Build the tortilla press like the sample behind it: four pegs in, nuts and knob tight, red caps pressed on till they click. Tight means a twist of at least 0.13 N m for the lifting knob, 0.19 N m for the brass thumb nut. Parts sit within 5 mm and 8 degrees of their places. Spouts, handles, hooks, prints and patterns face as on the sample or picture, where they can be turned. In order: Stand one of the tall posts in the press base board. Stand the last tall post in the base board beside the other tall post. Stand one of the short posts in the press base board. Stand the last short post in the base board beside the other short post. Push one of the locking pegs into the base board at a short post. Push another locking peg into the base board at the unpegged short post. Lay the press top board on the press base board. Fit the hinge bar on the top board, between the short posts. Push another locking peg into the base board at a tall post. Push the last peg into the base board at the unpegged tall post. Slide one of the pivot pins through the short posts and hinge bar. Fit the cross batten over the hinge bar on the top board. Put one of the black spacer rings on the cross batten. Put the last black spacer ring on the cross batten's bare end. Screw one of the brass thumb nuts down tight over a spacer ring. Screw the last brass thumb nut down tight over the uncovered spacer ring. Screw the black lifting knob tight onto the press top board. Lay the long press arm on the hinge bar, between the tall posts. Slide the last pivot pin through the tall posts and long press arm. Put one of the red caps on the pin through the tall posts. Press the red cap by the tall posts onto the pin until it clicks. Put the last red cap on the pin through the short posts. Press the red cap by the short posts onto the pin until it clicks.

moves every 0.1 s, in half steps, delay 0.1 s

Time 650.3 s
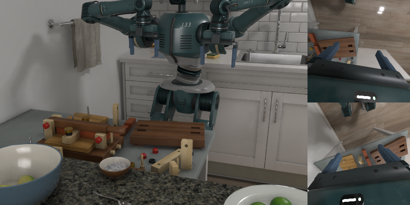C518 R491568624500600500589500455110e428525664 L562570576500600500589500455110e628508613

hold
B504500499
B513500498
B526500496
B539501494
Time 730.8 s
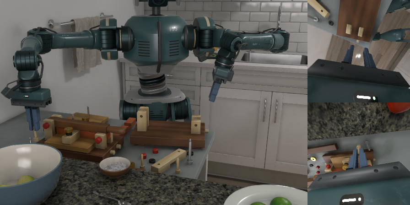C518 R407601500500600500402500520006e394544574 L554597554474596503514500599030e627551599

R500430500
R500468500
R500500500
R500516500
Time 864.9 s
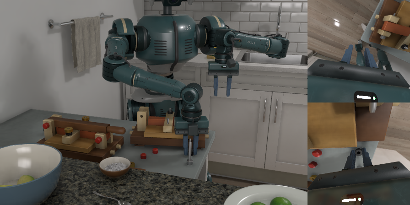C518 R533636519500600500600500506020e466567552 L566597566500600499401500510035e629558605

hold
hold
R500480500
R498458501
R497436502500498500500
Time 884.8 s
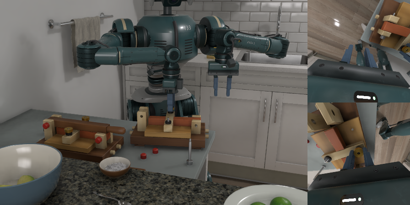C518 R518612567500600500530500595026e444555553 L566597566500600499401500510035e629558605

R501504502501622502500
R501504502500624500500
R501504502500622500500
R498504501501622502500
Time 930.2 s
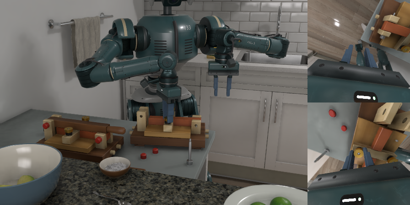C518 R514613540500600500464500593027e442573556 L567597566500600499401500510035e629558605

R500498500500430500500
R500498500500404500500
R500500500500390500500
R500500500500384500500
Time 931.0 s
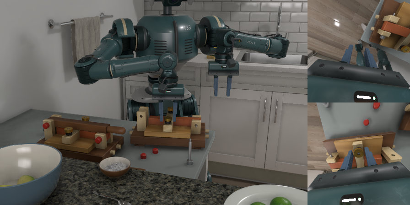C518 R514613540500600500402500482035e441569555 L567597566500600499401500510035e629558605

R500502500500384500500
R500500500500384500500
R500500500500384500500
R500500500500384500500
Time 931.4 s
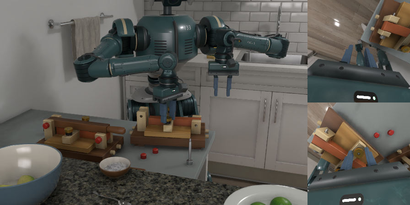C518 R514613540500600500439500421035e441568555 L567597566500600499401500510035e629558605

R500500500500384500500
R500500500502384499500
R500500500502384499500
R500500500500384500500
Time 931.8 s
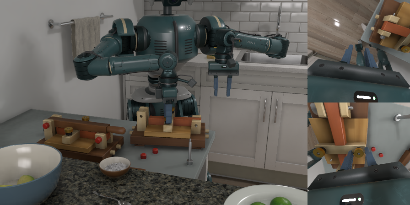C518 R514613540500600500519500402035e440566555 L567597566500600499401500510035e629558605

R500500500500384500500
R500500500500382500500
R500500500500384500500
R500500500500384500500
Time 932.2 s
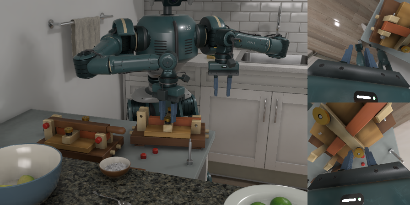C518 R514613540500600500586500449035e440564555 L567597566500600499401500510035e629558605

R500500500500384500500
R500500500500384500500
R500500500502384499500
R500500500502384499500
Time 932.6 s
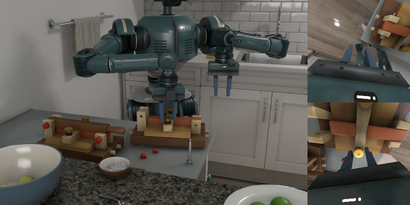C518 R514613540500600499595500530035e440563555 L567597566500600499401500510035e629558605

R500500500500388500500
R500500500500406500500
R500500500500432500500
R500500500500462500500
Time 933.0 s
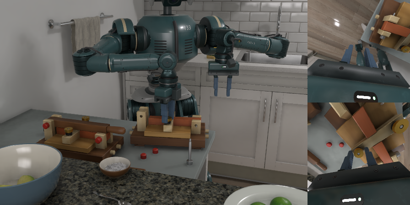C518 R514613540500600500547500588035e440562554 L567597566500600499401500510035e629558605

hold
hold
hold
R500500500500502500495
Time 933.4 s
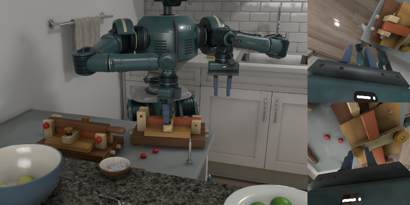C518 R514613540500600500531500595035e440562554 L567597566500600499401500510035e629558605

hold
R500500500500502500495
R500500500500508500500
R500502500500534500495
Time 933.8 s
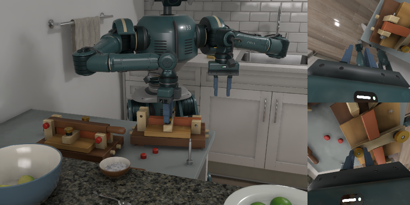C518 R514613540500600500533500594028e440562554 L567597566500600499401500510035e629558605

R500502500500566500500
R500502500500594500500
R500504500500610500500
R500504500500616500500e500500500
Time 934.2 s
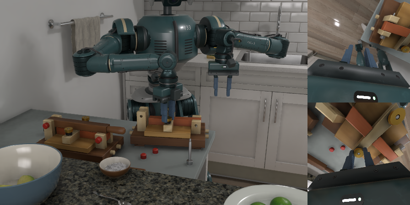C518 R514613540500600500576500565027e440562555 L567597566500600499401500510035e629558605

R500504500501616502500
R500504500501616502500
R500504500500616500500
R500504500498616501500
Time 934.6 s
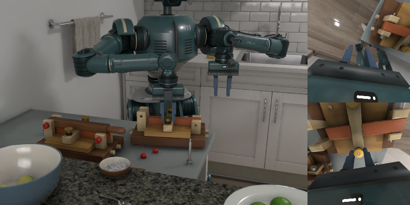C518 R514613540500600500599500487027e440563555 L567597566500600499401500510035e629558605

R500506500501618502500
R500506500500618500500
R502504499500618500500
R502504499500618500500
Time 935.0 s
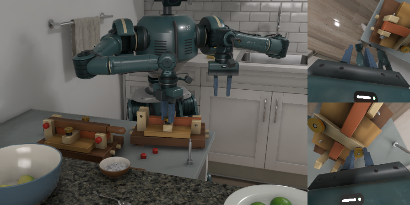C518 R514613540500600500557500418027e440565555 L566597566500600499401500510035e629558605

R503504500500618500500
R502502499500618500500
R502502499500618500500
R500502500500618500500
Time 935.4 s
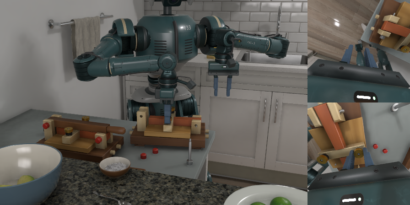C518 R514613540500600500477500403027e440567555 L567597566500600499401500510035e629558605

R501502502500618500500
R501502502501618502500
R501502502501618502500
R501502502500618500500
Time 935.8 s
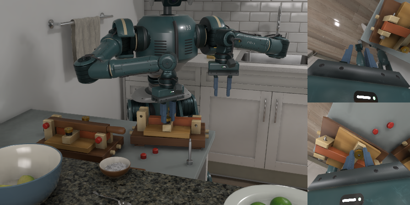C518 R514613539500600500407500462028e441570556 L566597566500600499401500510035e629558605

R501502502500618500500
R502502503500618500500
R504502502500618500500
R504502502500618500500
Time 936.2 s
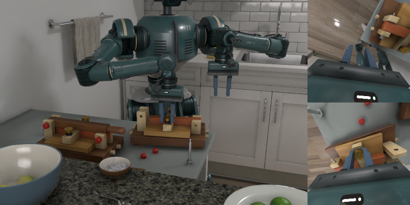C518 R513614539500600500406500535027e441572556 L566597566500600499401500510035e629558605

R506502501498616501500
R506502501498596501500
R504502499500570500500e503502500
R502502499500538500500
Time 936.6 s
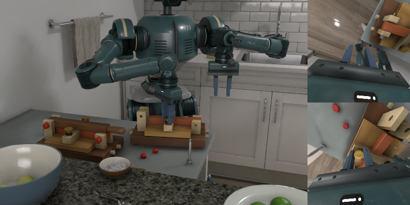C518 R514614540500600500453500589027e442575557 L567597566500600499401500510035e629558605

hold
R502502499500504500500
hold
R502502499500506500505
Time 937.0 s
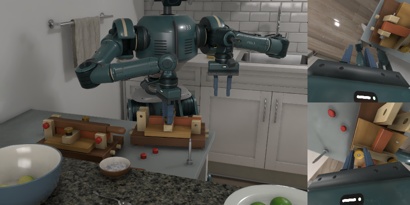C518 R514614540499600500463500593027e442574557 L567597566500600499401500510035e629558605

R502502499500522500500
R502502499499538498500
R503502498499532498500
hold
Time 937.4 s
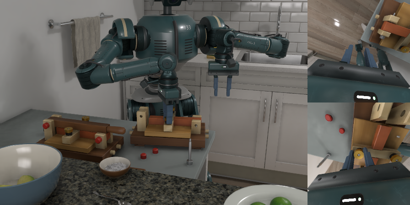C518 R514614540500600500479500598028e442575557 L567597566500600499401500510035e629558605

hold
hold
hold
R500502500500502500510
R500502500500500500508
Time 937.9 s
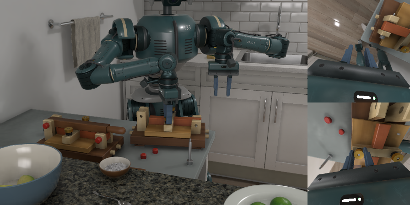C518 R514614540500600500482500598028e442575557 L566597566500600499401500510035e629558605

R498500501500500500500
hold
hold
hold
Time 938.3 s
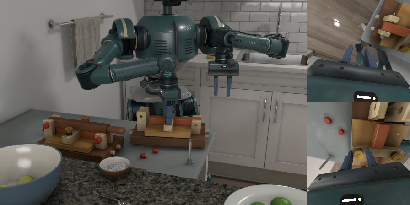C518 R514614540500600500482500598035e442575557 L567597566500600499401500510035e629558605

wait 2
R500474500e501484494
R494448502500498500511e494458489
R462438507500494500500e462440497
R426448515500490500500e427442514
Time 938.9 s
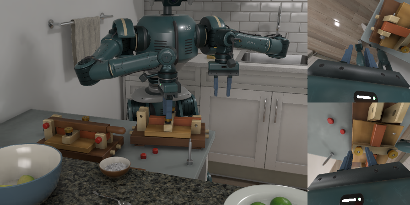C518 R511605541500600500480500598046e439568556 L567597566500600499401500510035e629558605

R395470522500478500500e399460537
R383490526502466499500e391482556
R379504527503456500500e388490571
R379512527501452502500
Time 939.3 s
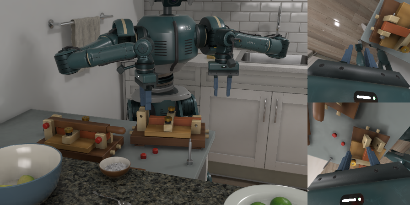C518 R491602545500600500463501593046e422563563 L567597566500600499401500510035e629558605

R377514525500450500500
R377512525500448500500
R379512527500448500500
R380514526501448502500
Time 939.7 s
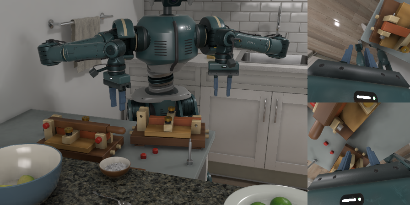C518 R462605551501600500429501570046e396557589 L567597566500600499401500510035e629558605

R379512524501448502500
R377512525500448500500
R377512525500448500500
R377512525500448500500
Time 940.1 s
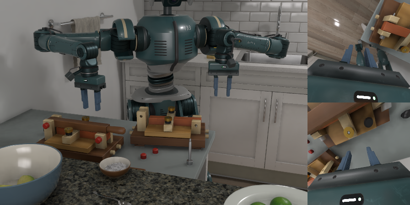C518 R439607556501600500410501544046e388549608 L567597566500600499401500510035e629558605

R379512524500448500500
R379516524498450501500
R380522526500456500500e503478569
R383530526500464500500
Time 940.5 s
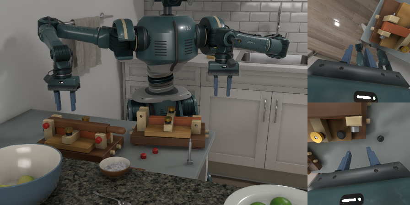C518 R414610561501600500400501509046e387539628 L567597566500600499401500510035e629558605

R402540521500476500500
R428544516500488503500
R458538508
R482530504
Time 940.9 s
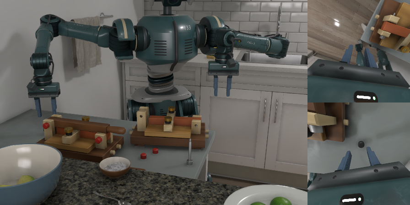C518 R395619566501600500400501495046e387537636 L567597566500600499401500510035e629558605

R496518501500498500500
R500508500
R500502500500500500500
hold
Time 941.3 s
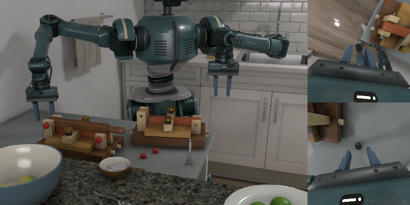C518 R394622566501600500400501494046e387537635 L567597566500600499401500510035e629558605

hold
R502510499
R500522497
R500532497
R500538497
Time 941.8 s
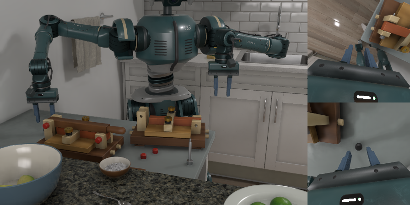C518 R394624566501600500400501494046e387538634 L567597566500600499401500510035e629558605

R500534500
R500528500
R500520500
R500514500
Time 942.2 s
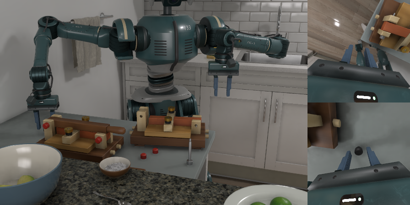C518 R394631565501600500400501494046e387539631 L567597566500600499401500510035e629558605

R500508500
R500504500
R500502500
R500502500500500500460
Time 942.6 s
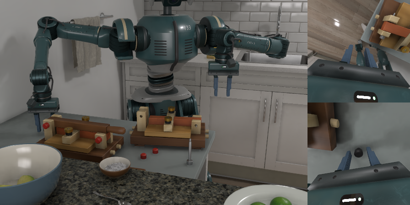C518 R394633565501600500400501494046e387539630 L567597566500600499401500510035e629558605

R502500499500500500460
R502500499500500500460
R500500500500500500463
hold
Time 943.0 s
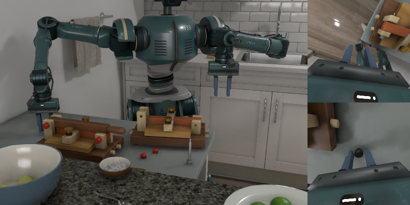C518 R394633565501600500400501494028e387539630 L567597566500600499401500510035e629558605

hold
R500500500
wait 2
R500474500e501498514
R503444500500496500500e502494529
